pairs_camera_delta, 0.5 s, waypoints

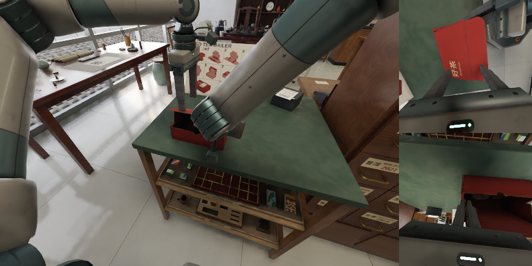R 87 -18 548, 23 4 97, -93 -28 23, 8. L -41 -117 538, 1 76 65, -34 61 -72, 90. Base. Head 13 41. Camera 433, 0 -76 -65

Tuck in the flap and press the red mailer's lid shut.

R: position x=+23 y=-5 z=-49 rotation rx=-9.7 ry=-2.4 rz=-4.2 grip=+6 | L: position x=+0 y=+0 z=+0 rotation rx=+0.2 ry=-0.1 rz=-0.1 | base forward=+0 left=+0 turn_left=+0.0 | head pan=+0.1 tilt=+0.1
